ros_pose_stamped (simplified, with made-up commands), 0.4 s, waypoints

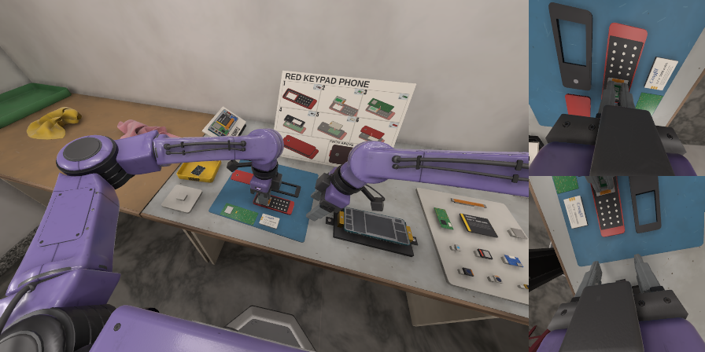R 439 -71 52, 5 34 -94, 99 -15 -1, 60. L 461 79 19, 0 0 -100, -99 15 0, 12. Base. Head 11 48. Camera 127 15 503, 65 13 -75, 19 -98 0
right_pose: {position: {x: 0.4388, y: -0.0706, z: 0.0525}, orientation: {x: -0.748, y: -0.640, z: -0.129, w: 0.114}}
right_gripper: {position: 0.0604}
left_pose: {position: {x: 0.4610, y: 0.0785, z: 0.0191}, orientation: {x: 0.650, y: -0.760, z: 0.000, w: 0.000}}
left_gripper: {position: 0.0119}
base: {forward: 0.0000, left: 0.0000, turn_left: 0.000}
head: {pan: 0.191, tilt: 0.841}

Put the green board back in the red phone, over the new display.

right_pose: {position: {x: 0.4388, y: -0.0704, z: 0.0525}, orientation: {x: -0.748, y: -0.640, z: -0.129, w: 0.114}}
left_pose: {position: {x: 0.4540, y: 0.0917, z: 0.0396}, orientation: {x: 0.650, y: -0.760, z: 0.000, w: 0.000}}
head: {pan: 0.188, tilt: 0.839}
